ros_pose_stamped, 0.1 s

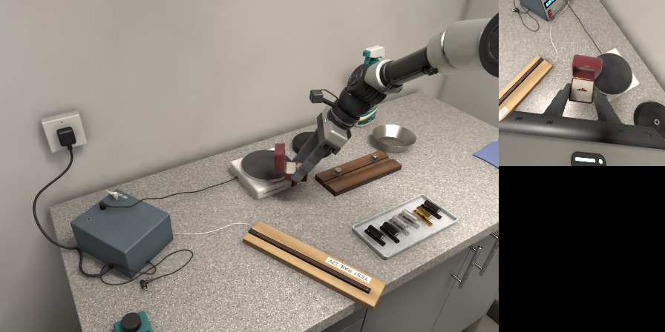R 640 -24 102, 29 41 -87, 81 -58 0, 55. Camera -14 499 713, 70 -41 -59, -50 -87 1
pose: {position: {x: 0.6399, y: -0.0235, z: 0.1023}, orientation: {x: -0.859, y: -0.442, z: -0.229, w: 0.120}}
gripper: {position: 0.0553}

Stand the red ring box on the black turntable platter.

pose: {position: {x: 0.6653, y: -0.0195, z: 0.1013}, orientation: {x: -0.898, y: -0.355, z: -0.243, w: 0.094}}
gripper: {position: 0.0453}
